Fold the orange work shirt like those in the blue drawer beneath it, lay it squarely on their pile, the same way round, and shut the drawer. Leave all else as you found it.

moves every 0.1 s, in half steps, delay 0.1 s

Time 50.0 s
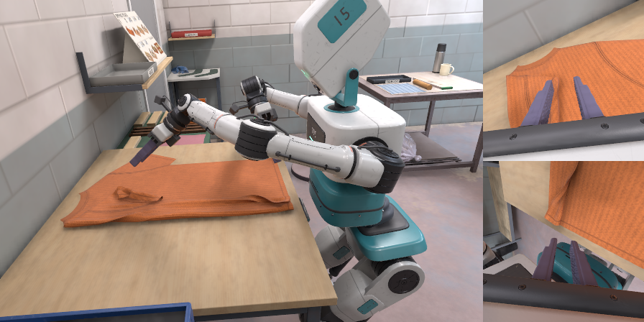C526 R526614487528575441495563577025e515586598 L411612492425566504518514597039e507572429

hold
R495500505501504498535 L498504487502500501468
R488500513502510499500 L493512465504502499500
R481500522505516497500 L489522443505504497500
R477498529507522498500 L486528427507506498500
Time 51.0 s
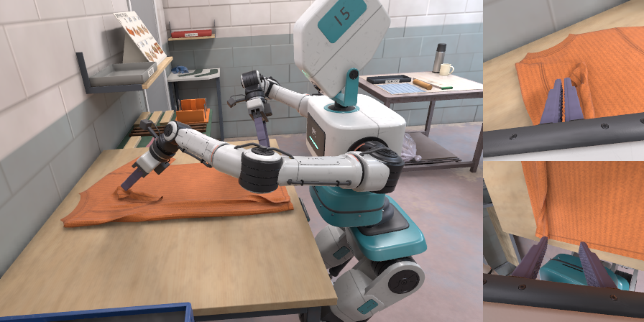C526 R516613498513580441522556580060e524584606 L406623468428567517526503597005e508579405

R471498537509526496500 L489540480
R471498535509528496500 L491538487
R471498537509528496500 L494534492500500500500
R471498537507526498500 L494522500
R471498537507526498500e522490510 L496510513
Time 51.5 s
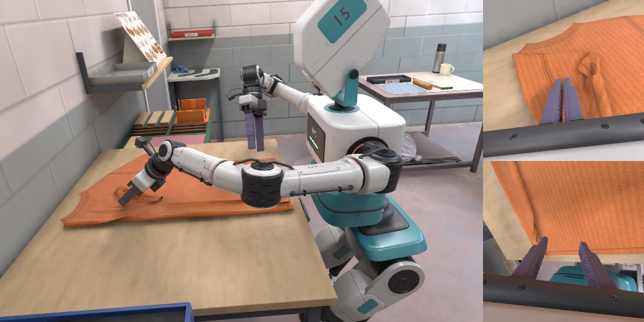C526 R508613509501584446545548575060e530583611 L404633464429567521528500596005e509586401

R472498538509528496500 L497502530
R472496538509528496500 L499500541
R471498537507526496500 L499500548e492494535
R472498538507526496500 L497500547e494494536
R472498538509528496500 L497500547501504502500e493500531
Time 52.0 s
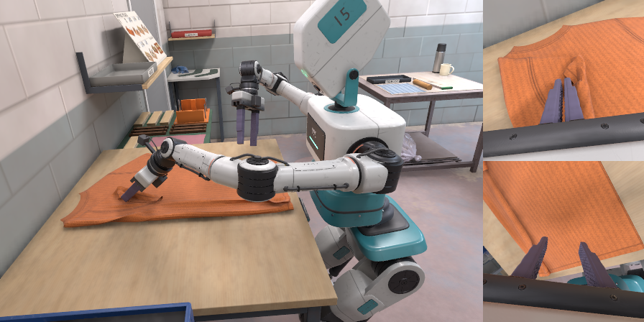C526 R500612519492588453565540564060e535582613 L403634474429567521528500596005e506586407

R472498538509528496500 L498500543501506502500
R472498538509526496500 L497500541501508502500
R472498538509526498500 L496500543501508504500
R472498538509528498500 L497500541503508505500
R472498538507528496500 L499500541503508505500
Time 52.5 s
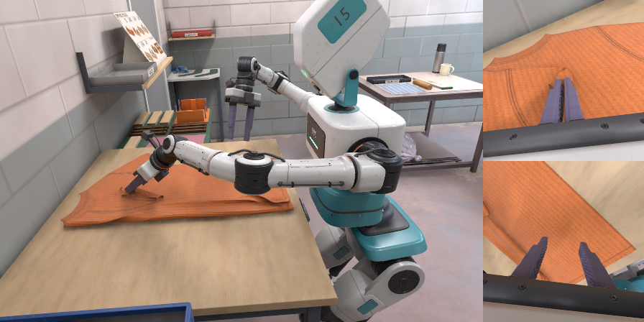C526 R492612530483592464581533548060e536581614 L402634486428565526534500594005e505587416

R472498538507526496500 L499500541501506502500
R474498538509526496500 L500498544499504502500
R474496538509528496500 L501498548
R472496538509528496500 L499498548
R474498540509526496500 L500498544
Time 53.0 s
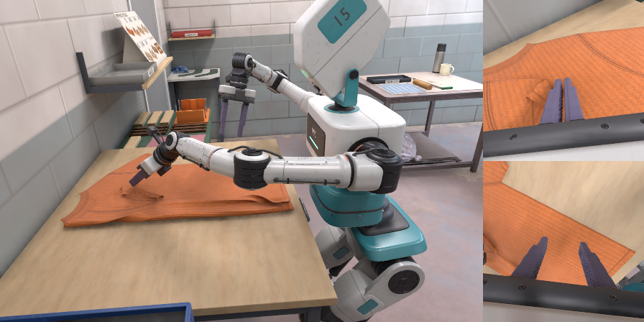C526 R484611542479595478593526525060e535579613 L402633500428563529538500593005e504589427

R474498540509526498500 L500498537
R474498538509528498500e501488498 L503494526
R474498538509528496500 L509484513
R474496538509528496500 L522464504
R476496539507526496500 L535440502
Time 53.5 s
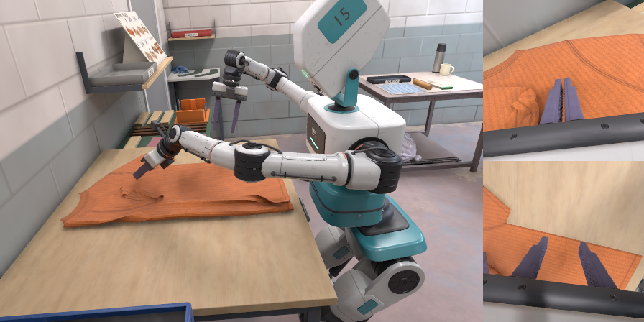C526 R478610552478597490597522504060e535577612 L404631506428563529538500593005e504588432

R480496534507522498500 L539434503
R485498525506518500500 L533446501
R489500516504512499500 L521466500
hold
hold
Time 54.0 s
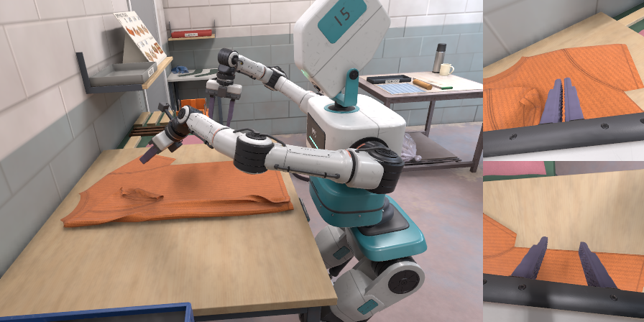C526 R473610559480598499597520488060e532575610 L412617506428563529538500593005e505579426

hold
L500500500
R498500499500502500490 L509494490501500496500
R492500500498504501500 L527486472502498492500
R488500499498506501500 L545476453506496487500
R488500499498506501500 L562472437507494481500
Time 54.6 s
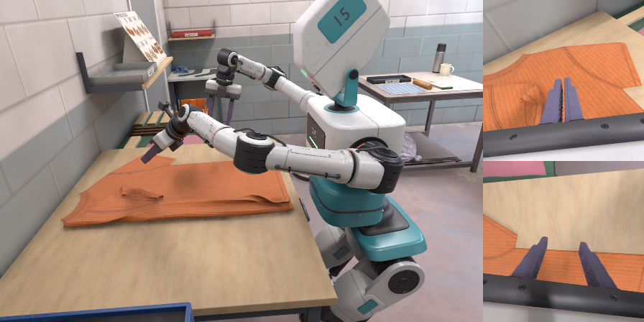C526 R472610559479598498597521486055e532575610 L416615502430566529537498593005e506576419

R486500498498508501500 L571472427506494479500e523468419
R484500499495510503500 L575474428507494477500
R480502498495510503500 L576480430507494477500
R477502500495512503500 L575484434507494477500
R477502500495512503500 L575486436505492474500
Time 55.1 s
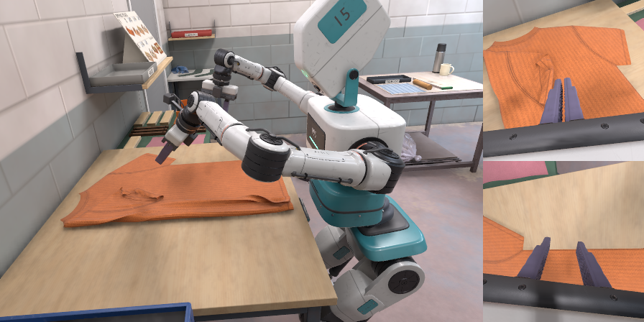C526 R468610558477597497595521478050e531576609 L433608484441575530530486594005e512571401

R477502500495512503500 L576490439505492474500
R475502499496512501500 L577492443507494477500
R476500497495512503500 L577494443507494477500
R478500498495514503500 L576496447507494477500
R477500500495512503500 L576498451507494475500
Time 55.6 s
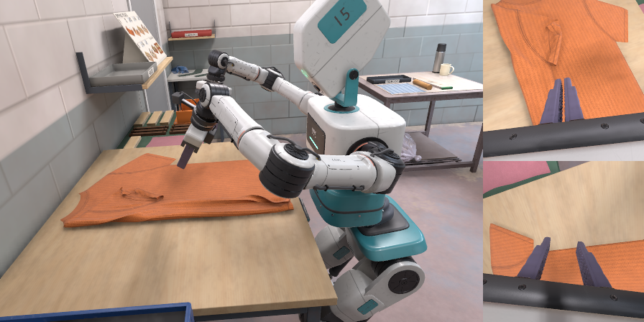C526 R461610558475597495591522466050e529576608 L454605468455584532520474595005e521570384

R475502499495512503500 L577500456505494474500
R478502498495512503500 L576500459507494477500
R478500498495512503500 L580504461509494477500e541506458
R477500500495512503500 L583508464511496476500e546510455
R477502500497514503500 L585514464513498475500
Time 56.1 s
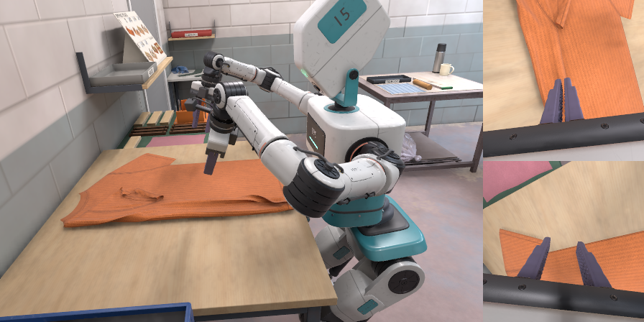C526 R455610558473596493586521454050e527576606 L476605456472589536508464593005e532572371

R475502499497514503500 L587522465513500475500
R476500497495512503500 L588530467513500477500
R477500500495512503500 L590534470513500477500
R477500500495512503500 L589538473513500477500
R475500499495512503500 L581540478513498477500
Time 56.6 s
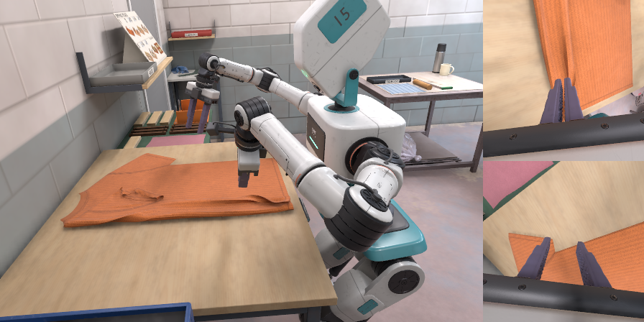C526 R448611557470595493579521443050e524576604 L500612446490588547497452588005e548581358

R475502499495512503500 L574540482513498475500
R477502500495512503500 L566540488515500475500
R477502500495512503500e497494495 L554542495512500481500
R477500500495514503500 L543544502506500487500
R478500498495514503500 L534544512
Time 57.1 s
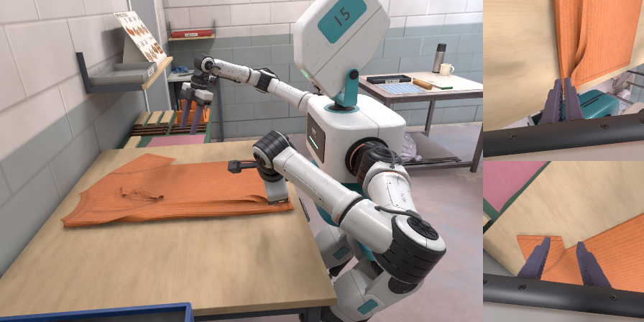C526 R442611557467594492571520433050e522575602 L519623442507581558485443581005e565590351

R475502499495512503500 L524542519501500498500
R475502499495512503500 L514532525
R475500499495512503500 L507516527
R477500500495512503500 L500504529
R477502500495512503500 L497502532
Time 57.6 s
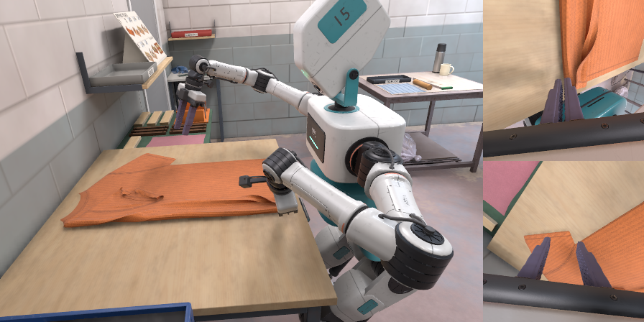C526 R435611557464593492562517423050e519575599 L525632447509580559483443580005e567592351

R477502500495512503500 L496500534
R477500500495514503500 L498500535e469490508
R477500500495514503500 L496500534e466490511
R475502499495512503500 L496500534e466490511
R475502499495512503500 L498500535
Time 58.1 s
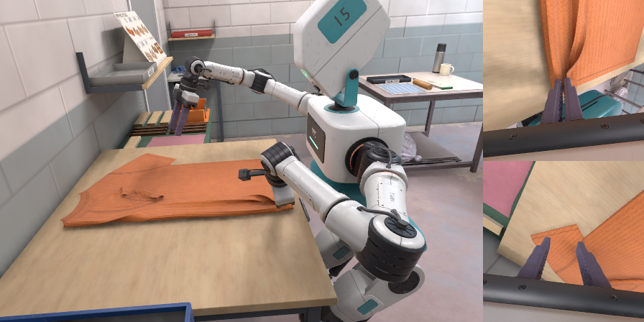C526 R429612557461592492551515415050e517575597 L525633457509580559484443580005e557590353

R477502500495512503500 L498502535
R477500500495512503500 L499504533
R477500500495512503500 L499504533
R477500500497512503500 L499504533
R477500500497514503500 L497504532
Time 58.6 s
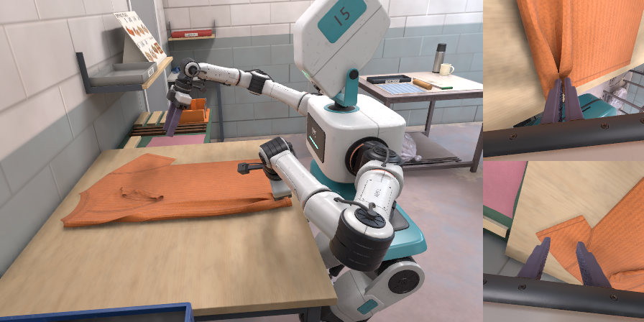C526 R422612557458590492541511409050e514575594 L524633466509580559484443580005e547588358

R475502499495514503500 L497504532
R475502499495512503500 L497502530499500498500
R477502500495512503500 L497500530495498496500
R477500500495512503500 L498500529495498496500
R477500502495512503500 L500500529495500496500
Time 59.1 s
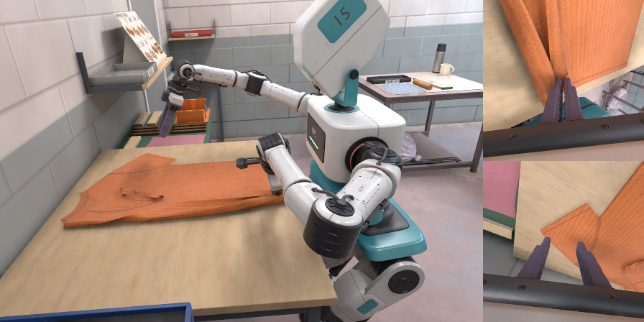C526 R415612556455589494528508404050e511575589 L524634476510582557482445582005e534586366

R475500499495512503500 L499500531495500496500
R475500499495512503500 L496500534495498496540
R477500500495514503500 L496500536495498496540
R480502498495512503500 L497494541490498493540
R481502501497510503500 L497482545485498487540
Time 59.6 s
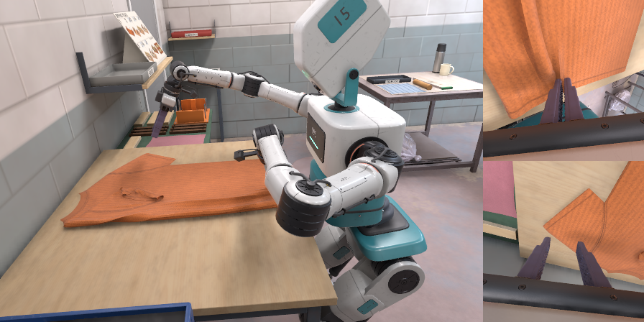C526 R409612556452588495517504401050e508575585 L523634484513584553480450584005e525583375

R483502501497508503500 L494470550482500482531e453456584
R487500501498508501500 L491456554480500482500e457456594
R487500501498506501500 L492454550484498485500e467466586
R490500499498506501500 L495464540489498488500e481472567
R492500500 L497478524493500494500
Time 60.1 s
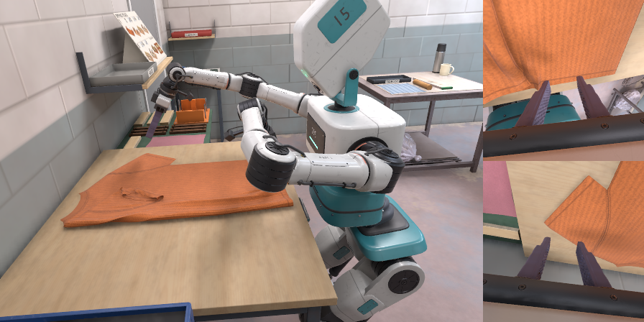C526 R404613557451587496509501400050e506576581 L521625498525589538473469591050e513572398

L499492510499500498500
hold
R501500498
hold
R498506501 L501502513498498499500
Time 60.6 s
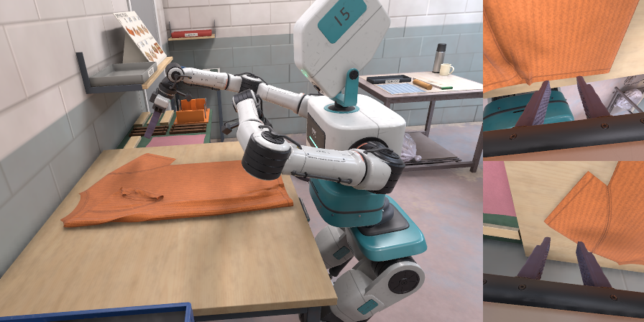C526 R404613556450587497507500400050e506576580 L521622501528589536471472592050e512570403

R489516501 L500506535495498496500
R483528501 L501510561492498491500
R479538502 L504514580491496489500
R476540504 L504516587489494488500
R477538502499502502500 L506518581487494488500
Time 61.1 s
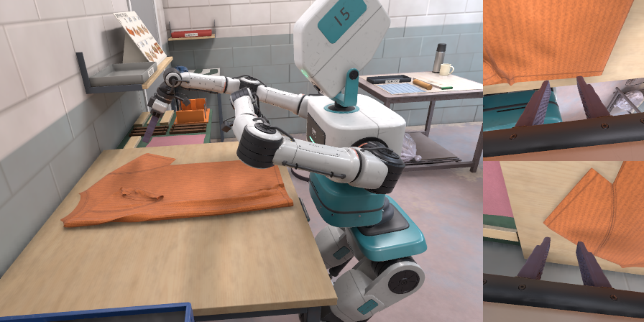C526 R400618557450587497507500400050e504578578 L521624514533589531468479592050e508570418

R481536501 L505518570487494486500
R485534502 L504518557489494487500
R487532501 L504518545491494489500
R492528500 L504518530490494491500
R498526501 L503518520492496491500
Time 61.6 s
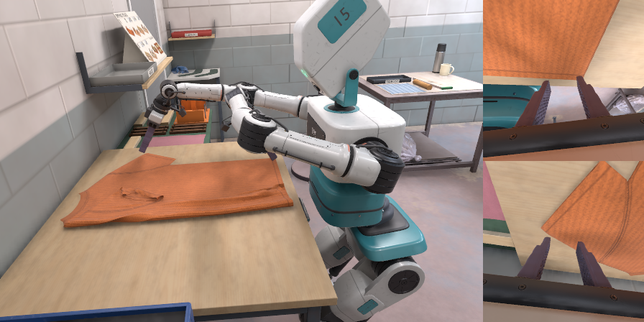C526 R395629557450586497506500400050e502583574 L523629532543588522462495592050e508573443

R500526500 L500518515
R500524500 L499520510
R500520500 L498522506
R500516500 L499520504
R500512500 L499514502
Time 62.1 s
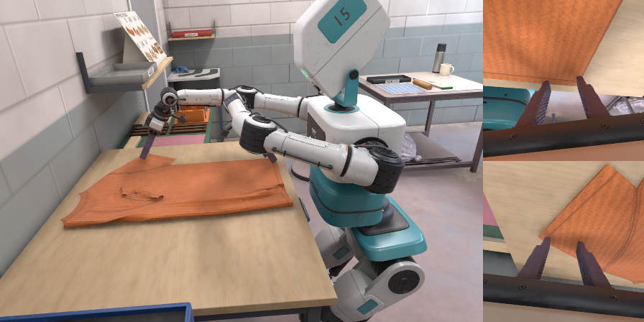C526 R395636557450586497506500400050e502587576 L523636536546587520460500592050e509577449

R500506500 L499508502
hold
hold
hold
R498502499 L500502500
R498504499 L502504501
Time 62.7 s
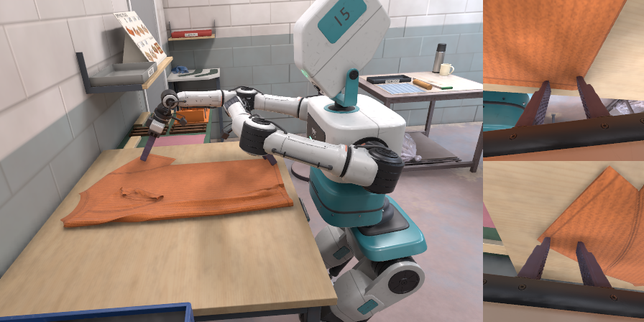C526 R395637557450586497506500400050e502587576 L523637536546587520460500592050e509578449

R498504499 L502506501
R498504499 L502506501
R498506499 L502506501
R498506501 L504508501
R498508501
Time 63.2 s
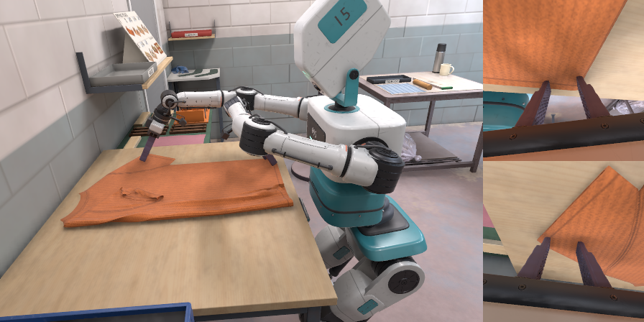C526 R394637557449586497506500400050e501587575 L523637536546587520460500592050e509578449

hold
R498510501
hold
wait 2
R500510500501500498494 L502508499500500500493
R499510498 L503508497
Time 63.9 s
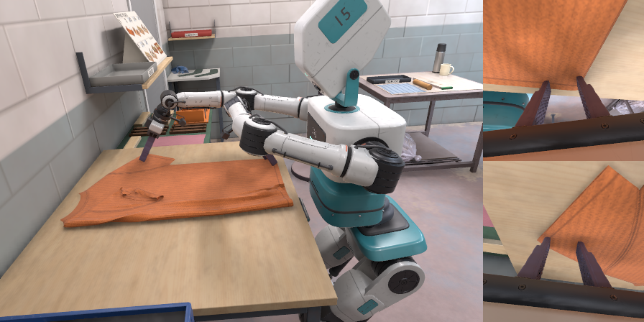C526 R394637557449586497506500400050e501587575 L523637536546587520460500592050e509578449

R499510496501500498490 L504508495500500500490
R500510494 L504508495
R499510496500500500493 L504508495498500499493
R500512494 L504508493
R501512496499500498496 L504508495500502500496
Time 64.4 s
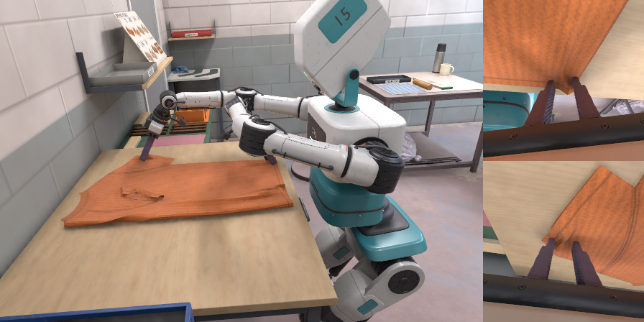C526 R394637556449586497506500400033e501587574 L524637535546587520459500591033e508578448

R500512494 L504508493
R500514494501500498494 L502508494500500500494
R500514494 L502508492
R500514494501500498494 L504510495498500501494
R500514492 L504510493
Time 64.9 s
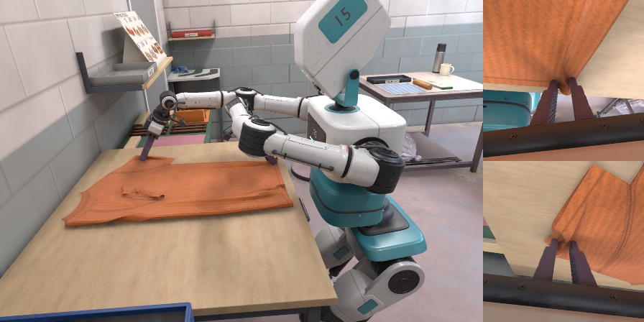C526 R394637555449586497506500400024e501587573 L524637534546586521459499591023e508578446

R500514492499500498494 L504508493500502500494
R500514492 L503508490
R500514492501500498494 L503508490498500499494
R501514490501500498494 L505508491498500499494
R500514492 L504508493
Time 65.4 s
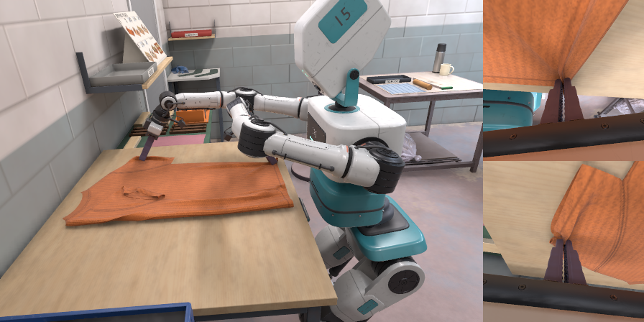C526 R394637552449586497506500400004e500587573 L525637532545587521459499591004e507577444

hold
hold
L501508496
hold
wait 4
R500498494500498500500 L501502496499502502500
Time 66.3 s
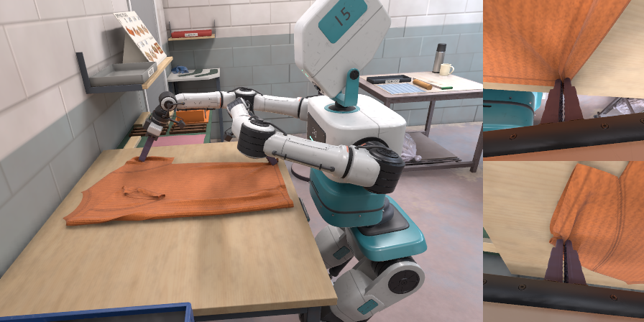C526 R394637552449586497506500400004e500587572 L526637531545587521459499591004e507577443

R501480488 L502494494503504505500
R501458484501496504500 L502488494507506506500
R501444475500494506500 L502482492508508509500
R503446470502494507500 L503482490508508509500
R503450461502496509500 L501484490510506509500
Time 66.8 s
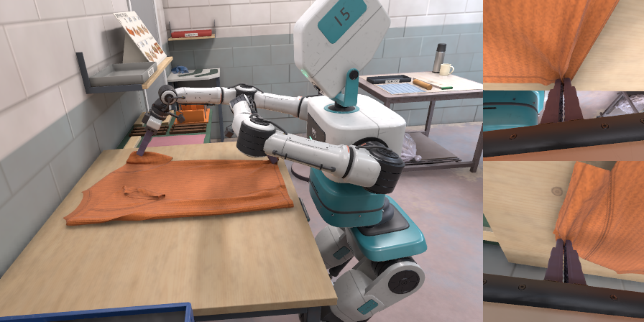C526 R394628547447584496510501400004e501584572 L526634530541588523464492593004e507575440

R503454459502496509500 L501484488510506509500
R502456457502496509500 L501486488510506509500
R504460451500496508500 L501488488510506507500
R502464449500494508500 L502488484509506507500
R503470445502494507500 L502490484510504507500
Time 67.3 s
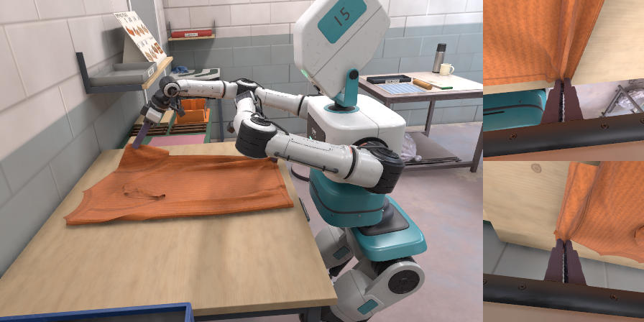C526 R395616535440580495513503401004e501579571 L526630526535589530471480594004e507572432

R504474441502496507500 L502492484510504507500
R504480441502496509500 L501492484510506507500
R503486440500494508500 L501494484510506507500
R503490440500494508500 L501496484509504505500
R504492437502496509500 L501498482509504505500
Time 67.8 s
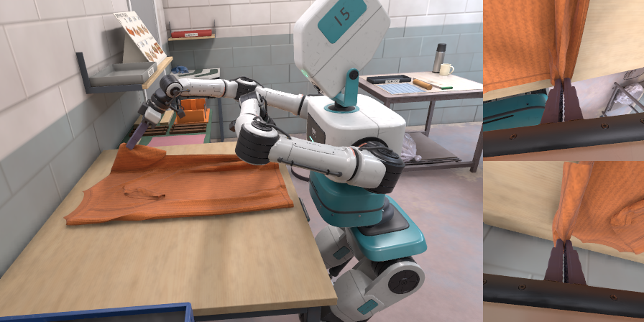C526 R396610518435575492518506402004e500576566 L526628522530588537477469592004e507571422

R505498439500496508500 L501498484510504507500
R506504437500494508500 L501500484510504507500
R504512441502494509500 L502502484510506507500
R505516439502494507500 L501504482511506505500
R504520441500496506500 L501506484511504505500
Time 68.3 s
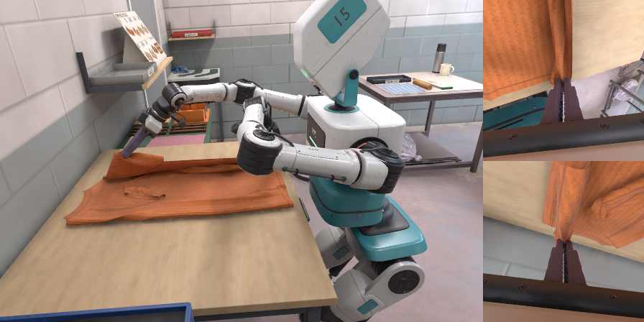C526 R398611499429570490523509403004e499576558 L527628516526585546484457589004e508574410

R504522443501496504500 L501506484513504506500
R505528445501494502500 L502508484513504506500
R504536449501494502500 L502510486513504506500
R503542455501496502500 L501512488511504505500
R503542459501496502500 L501512488513504506500
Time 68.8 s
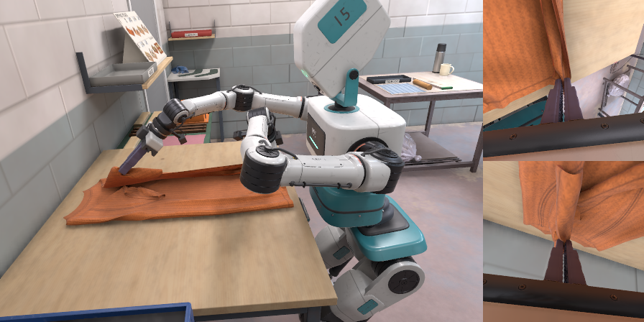C526 R399619486427568488526511404004e497579551 L527630513523581554489447584004e510577402

R504548464501494502500 L501514490513504506500
R503550468503494503500 L501514490513504506500
R503542476502496501500 L502512494511504505500
R500528485 L501508496507502504500
R499516496500498500500
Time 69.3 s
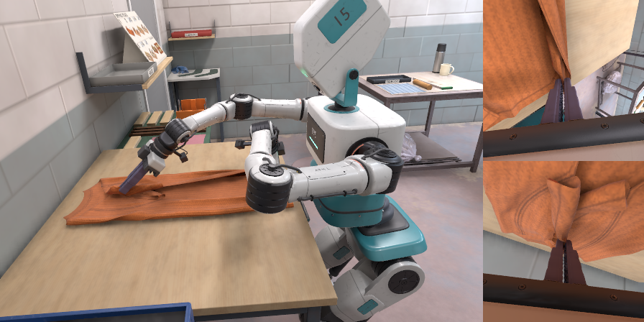C526 R400631477427567486530513405004e496586545 L527634510521575563495437577004e512584393

L500502500
hold
hold
hold
hold
R500500500
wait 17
R500498500500500500516 L501496504
R500498500500500500521 L500492506502500501521
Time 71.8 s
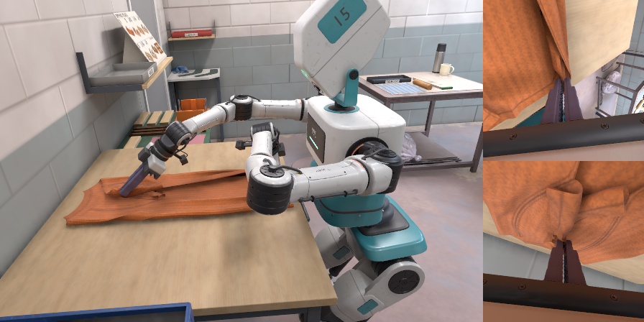C526 R400632477427567486531513406004e496586545 L527634510520575563495437577004e512584393

R499498498 L500492506
R500498494 L499494504
R500498485 L500494500
R503498476 L500494494
R504496466 L501494482
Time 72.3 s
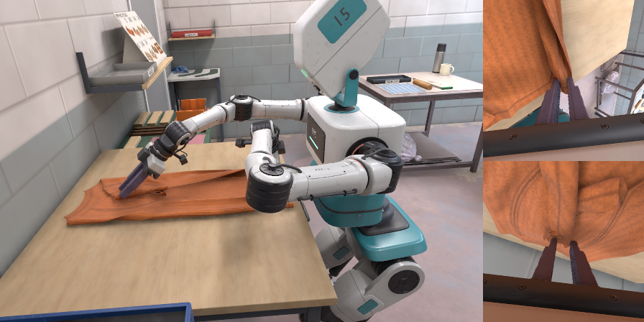C526 R399631475427567485531513406025e496586543 L527632511520575563496436577024e512584393

R503494459 L502492471
R505486460 L503488459
R510474465 L504480451
R521458477 L503466447
R532448488500500500483 L502458449498502499525
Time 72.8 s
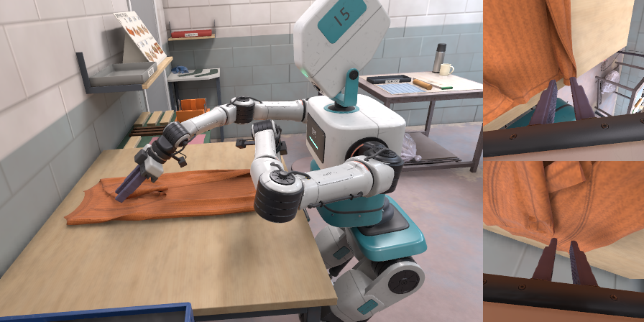C526 R402627464427567486531513406025e498583533 L528628501520575563495436577025e519584382

R537462509499502496500 L499468460498506501500
R538484526496504491500e500474544 L492484471495510505500
R549494541493504488500 L486490469493516510500
R560490551492504485500 L482488462492520512500
R566488554492504483500 L481488459490520514500
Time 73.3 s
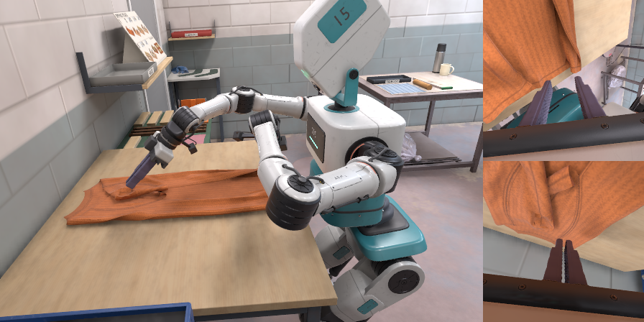C526 R414619470431571485529507405006e498576548 L526621490521578558507439579050e523582377

R568490555493504481500 L481488459490520514500
R568490555493506481500 L481488459490520514500
R568488555493506481500 L481486457490520514500
R568488555493504481500 L481486457490520512500
R568488555491504481500 L479488458490520512500
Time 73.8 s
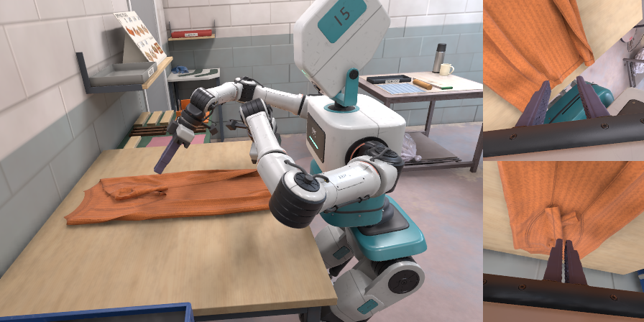C526 R433616485443580482525496403006e501574568 L520617478521586547530449581050e524580376

R568488555491506481500 L479488458490520514500
R568488555493506481500 L481486457490520514500
R568488553492504483500e529494558 L481486457490520514500
R568488553492504483500 L479486458490520514500
R568486553493504481500 L479486458490520514500
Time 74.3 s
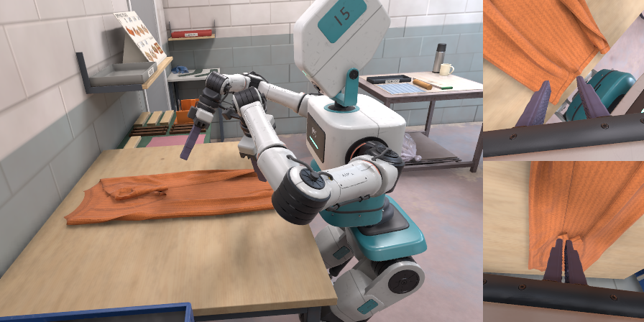C526 R450613499453586478519486403006e507573582 L515614467518591536549460577050e525578376

R568488555493506481500 L479488458490520514500
R568488553491506481500 L479488458492520514500
R568486553491504481500 L479486458492522514500
R568486555493504481500 L479486458490520514500e509486496
R564486552492504483500 L478486460490518512500
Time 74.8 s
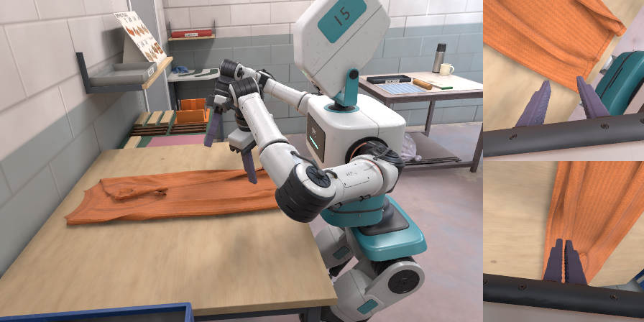C526 R471609515468591472511474404006e520575600 L509609454510596524570476567050e528575374

R551490540494504486500 L484488468493516510500
R536494527497502489500 L490492478494512507500
R517496513498500493500 L493498490
R505498505
L500500500
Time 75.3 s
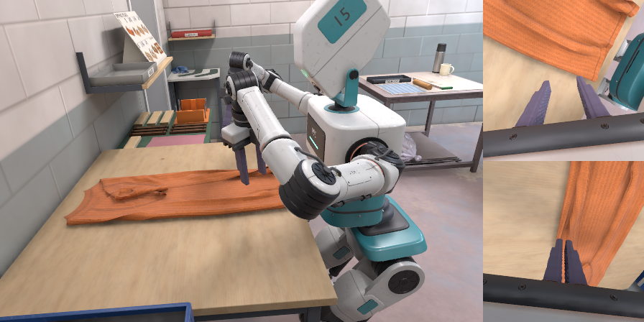C526 R481606524476592469506469405006e526577606 L505607448507598518578484560050e528574374

hold
hold
hold
L502500501
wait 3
R509502505499494502500 L501502498499502502500
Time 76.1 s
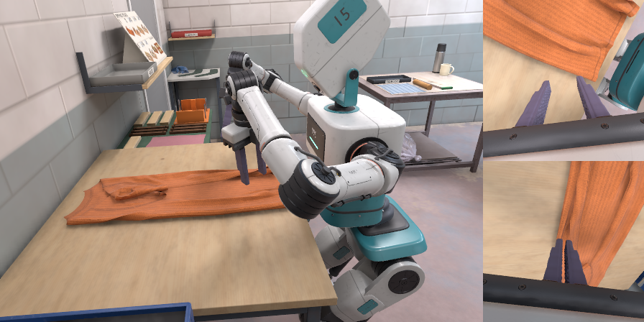C526 R481606524476592469506469405006e526577606 L506607448507598518578484560050e528574374

R520502510499484504500 L501502496501504502500
R531504515496476505500 L501500496501504502500
R539506515496470507500
R540510514496468507500 L501500496499504502500
R540512512496468507500
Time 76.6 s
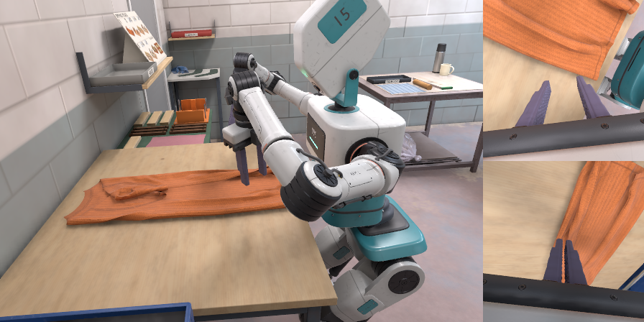C526 R487607527478590463523468408006e532581611 L506607447505598518580485558050e529574373

R538514511496468507500 L499500496502504501500
R537516509495468505500 L501500496502504501500
R538518507495468505500 L502500494501504502500
R538518505496468507500 L502502494501506504500
R536520504496468507500 L503502497501508502500
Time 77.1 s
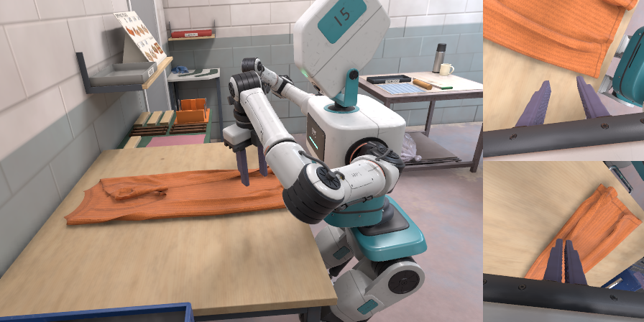C526 R499612529485587452555467423006e545588619 L506607446504598519583486554050e531575371

R535522502496468507500 L503500497501508502500
R535524502496466507500 L503500497499506502500
R535524500496466507500 L504500495499506502500
R535524500496468505500 L504502495501508502500
R534524499496470505500 L504502495501508504500
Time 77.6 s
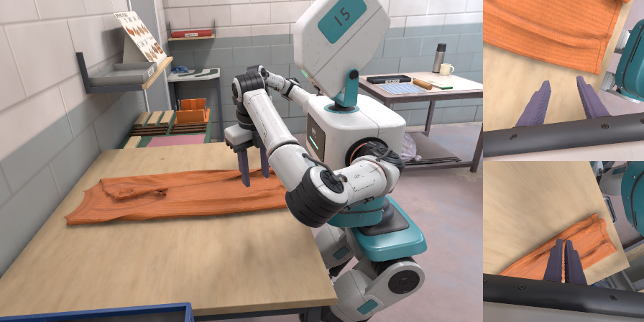C526 R509618530495584445578469446006e554591622 L507607445503598520587487548050e532576370

R534528499496472507500 L503502497501506504500
R534530497496476505500 L504500499501506502500
R533536487498484501500 L504500499501508502500
R530542475 L505502497501508502500
R521532469 L507504498501506502500
